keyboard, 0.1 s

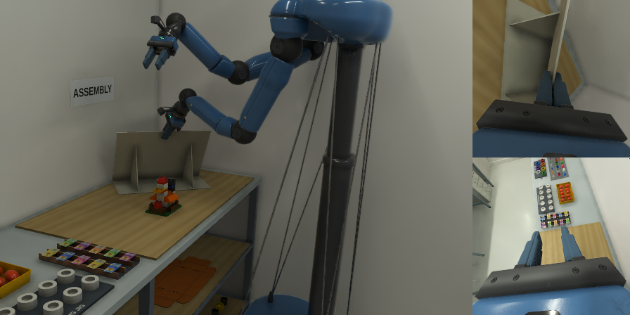R -285 106 1656, -26 65 -71, -94 0 34, 37. L -291 437 2038, -47 83 32, -34 -50 80, 7. Base. Camera 690, 1 25 97, 100 -6 0

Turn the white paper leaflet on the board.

L> a1 f1 s1 q4 x7
